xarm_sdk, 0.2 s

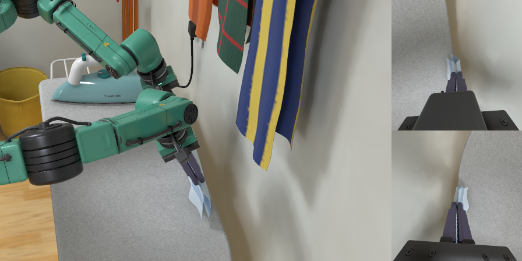R 609 -98 1005, 42 -1 -91, -91 3 -42, 2. L 618 129 1005, 42 -1 -91, 91 -3 42, 2. Camera 293 -1071 1954, 23 75 -62, 97 -25 6
right.set_servo_cartesian([608.6, -97.9, 1004.8, -155.0, 0.1, -92.0])
right.set_gripper_position(24)
left.set_servo_cartesian([618.4, 129.1, 1005.4, 155.2, 0.1, 88.1])
left.set_gripper_position(24)

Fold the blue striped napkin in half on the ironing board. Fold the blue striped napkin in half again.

right.set_servo_cartesian([604.5, -98.4, 1000.7, -153.9, -0.1, -92.0])
right.set_gripper_position(18)
left.set_servo_cartesian([614.6, 129.8, 1001.3, 154.2, -0.1, 88.1])
left.set_gripper_position(0)
